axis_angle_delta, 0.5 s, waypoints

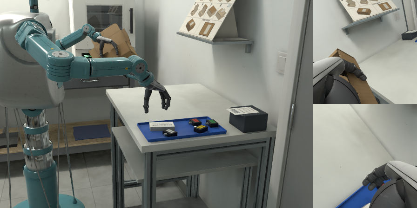R 534 -408 998, 0 0 -100, 92 40 0, 77, tips 15 1 124, 21 92 126, 4 93 126. L 418 330 1102, 11 -47 -88, -94 25 -25, 80, tips 15 1 124, 21 -95 125, 4 -94 125. Base. Camera 226 -1705 1442, 22 93 -30, 97 -23 1

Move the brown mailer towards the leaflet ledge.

right position: 0.0 0.0 0.0; thumb: 0.0 0.0 0.0; index: 0.0 0.0 0.0; middle: 0.0 0.0 0.0
left position: 0.4 -2.8 0.7; rotation: 0.03 0.00 -1.00 5.1; gripper: 8.0; thumb: 0.0 0.0 0.0; index: -0.1 0.1 0.0; middle: 0.0 -0.1 0.0
